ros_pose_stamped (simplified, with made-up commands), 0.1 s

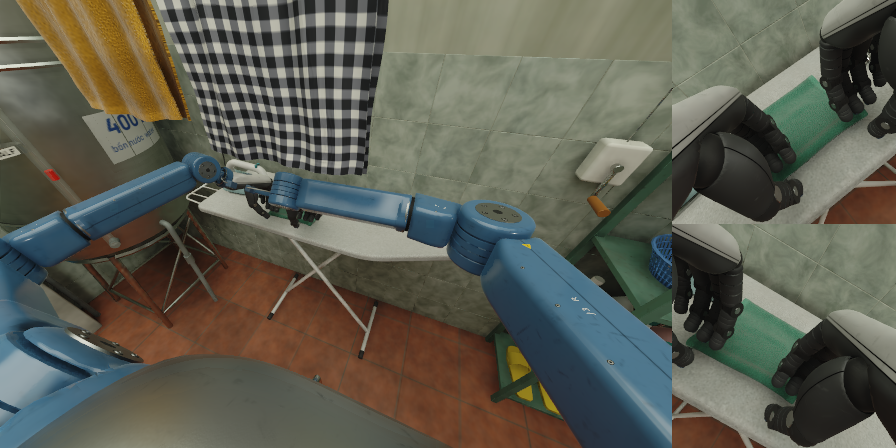R 676 399 929, 9 18 -98, 99 6 11, 23, tips 22 45 176, 30 88 178, 6 90 178, -17 87 173, -40 90 155. L 680 527 929, 6 -20 -98, -97 22 -10, 21, tips 22 -46 176, 30 -89 178, 6 -88 177, -18 -86 173, -39 -89 155. Camera 134 37 1460, 70 28 -65, 37 -93 0
right_pose: {position: {x: 0.6764, y: 0.3990, z: 0.9292}, orientation: {x: -0.678, y: -0.728, z: -0.099, w: 0.029}}
right_gripper: {position: 0.0232}
right_thumb: {thumb_x: 0.0217, thumb_y: 0.0448, thumb_z: 0.1762}
right_index: {index_x: 0.0300, index_y: 0.0885, index_z: 0.1778}
right_middle: {middle_x: 0.0056, middle_y: 0.0900, middle_z: 0.1779}
right_ring: {ring_x: -0.0174, ring_y: 0.0872, ring_z: 0.1725}
right_little: {little_x: -0.0395, little_y: 0.0898, little_z: 0.1549}
left_pose: {position: {x: 0.6803, y: 0.5266, z: 0.9294}, orientation: {x: 0.619, y: -0.778, z: 0.098, w: 0.039}}
left_gripper: {position: 0.0209}
left_thumb: {thumb_x: 0.0217, thumb_y: -0.0462, thumb_z: 0.1762}
left_index: {index_x: 0.0297, index_y: -0.0886, index_z: 0.1779}
left_middle: {middle_x: 0.0057, middle_y: -0.0882, middle_z: 0.1774}
left_ring: {ring_x: -0.0177, ring_y: -0.0861, ring_z: 0.1726}
left_little: {little_x: -0.0390, little_y: -0.0890, little_z: 0.1548}

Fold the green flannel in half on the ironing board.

right_pose: {position: {x: 0.7118, y: 0.3968, z: 0.9326}, orientation: {x: -0.679, y: -0.728, z: -0.094, w: 0.030}}
right_gripper: {position: 0.0209}
right_thumb: {thumb_x: 0.0217, thumb_y: 0.0438, thumb_z: 0.1762}
right_index: {index_x: 0.0300, index_y: 0.0895, index_z: 0.1778}
right_middle: {middle_x: 0.0056, middle_y: 0.0890, middle_z: 0.1779}
right_ring: {ring_x: -0.0174, ring_y: 0.0864, ring_z: 0.1726}
right_little: {little_x: -0.0395, little_y: 0.0890, little_z: 0.1549}
left_pose: {position: {x: 0.7118, y: 0.5238, z: 0.9317}, orientation: {x: 0.618, y: -0.779, z: 0.098, w: 0.041}}
left_gripper: {position: 0.0194}
left_thumb: {thumb_x: 0.0216, thumb_y: -0.0452, thumb_z: 0.1762}
left_index: {index_x: 0.0297, index_y: -0.0876, index_z: 0.1779}
left_middle: {middle_x: 0.0057, middle_y: -0.0892, middle_z: 0.1774}
left_ring: {ring_x: -0.0177, ring_y: -0.0841, ring_z: 0.1726}
left_little: {little_x: -0.0390, little_y: -0.0870, little_z: 0.1548}
